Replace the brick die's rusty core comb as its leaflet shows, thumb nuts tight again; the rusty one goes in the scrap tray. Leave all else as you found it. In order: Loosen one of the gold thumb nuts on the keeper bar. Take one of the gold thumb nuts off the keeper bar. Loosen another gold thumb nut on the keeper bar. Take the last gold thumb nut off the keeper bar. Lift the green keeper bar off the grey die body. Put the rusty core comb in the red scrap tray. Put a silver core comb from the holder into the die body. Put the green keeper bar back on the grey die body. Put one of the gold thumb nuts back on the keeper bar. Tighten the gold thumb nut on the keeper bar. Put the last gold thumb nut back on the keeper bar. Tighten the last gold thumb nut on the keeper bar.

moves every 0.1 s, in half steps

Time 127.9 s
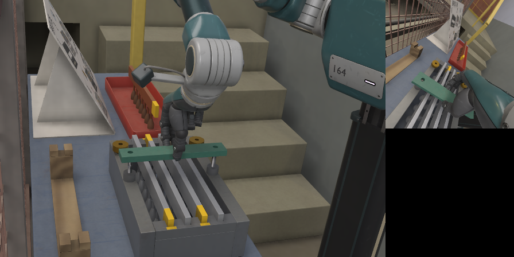C525 R500605443500600500469500595026t515526624i524567626m506567625r490542556l478541551e498527493

R504506502
R503506500
R503508500
R503512500
R504516499
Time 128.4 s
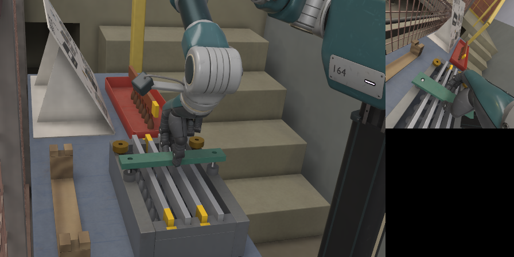C525 R500609443500600500468500595026t515526624i524567626m506567625r490542556l478541551e498529493

R502518499
R502516499
R503510500
R503504500
hold
hold
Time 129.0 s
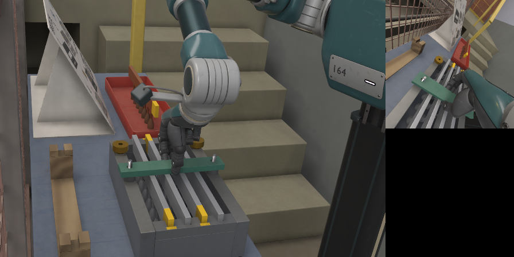C525 R500613443500600500468500595026t515526624i523567626m506567625r490542556l478541551e497531492

R503500500t501516496i499492498m500493498
Rt500501500i500500501m500499500
Rt500499500i500501500m500501500
R503498500t500499500i500502500m500502500
R504486499t500499499i500502499m500502499
R501470502t500498500i500503500m500503500
R490450510t500492500i500507500m500508500r500499502l500500502
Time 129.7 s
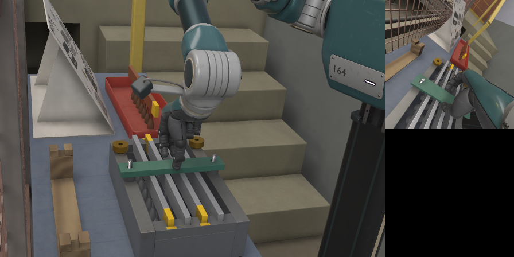C525 R500610443500600500468500595032t515523624i524570626m507570625r490542556l478541551e498530493

R471440521t500492500i500508500r500498506l500499503e498462531
R446456537l501498506
R425482550l500499503
R414500555r500500502
R417506553r500500502l500500502
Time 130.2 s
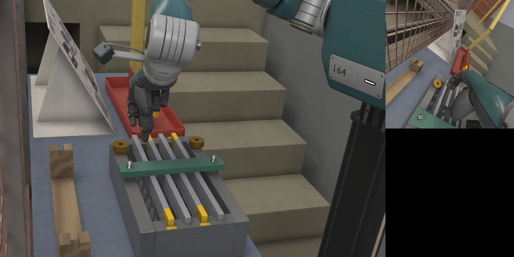C525 R481602455500600499469501595048t515515624i524578626m507578625r490540563l478540556e494525506

R438520540501502502500l500500503
R462534526r500500502l501500502
R482536513r500500502l500500502
R495526504l501500501
R503512500
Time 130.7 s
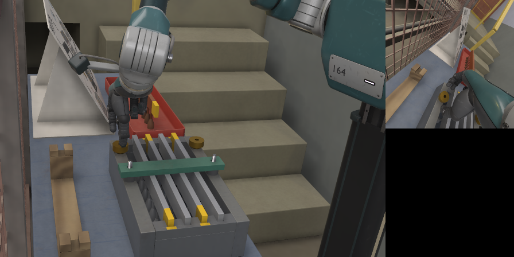C525 R473609460500600500469500595048t515515624i524578626m507578625r490540565l478540559e491529511

Rl501499501
hold
hold
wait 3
R504506502t500505501i500494500m500495500
R505512506
